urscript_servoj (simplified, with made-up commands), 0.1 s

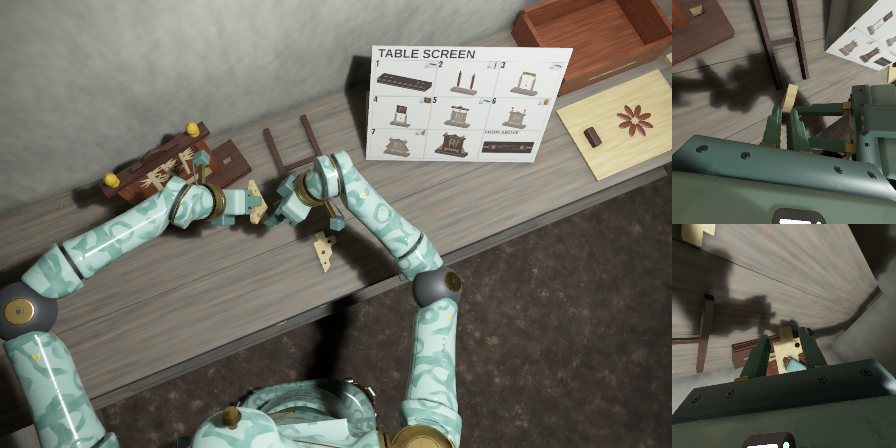R joints 75 21 -52 77 -122 102 141, 563 -29 160, -7 62 -78, -80 43 42, 40. L joints 117 23 -114 86 -79 49 30, 590 15 179, 23 -49 -84, -24 -86 44, 9. Torso joints 287. Base. Camera 243 -131 1212, 26 -2 -96, -10 -99 0
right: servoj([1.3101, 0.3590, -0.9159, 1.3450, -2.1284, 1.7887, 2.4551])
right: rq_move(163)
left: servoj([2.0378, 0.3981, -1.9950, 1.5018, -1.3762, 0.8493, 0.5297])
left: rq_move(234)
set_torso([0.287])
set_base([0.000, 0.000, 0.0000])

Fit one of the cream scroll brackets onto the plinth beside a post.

right: servoj([1.3381, 0.3835, -0.9117, 1.3489, -2.1112, 1.8210, 2.4409])
left: servoj([2.0506, 0.4799, -2.0145, 1.6078, -1.4185, 0.8015, 0.5170])
left: rq_move(255)
set_base([0.000, 0.000, 0.0002])
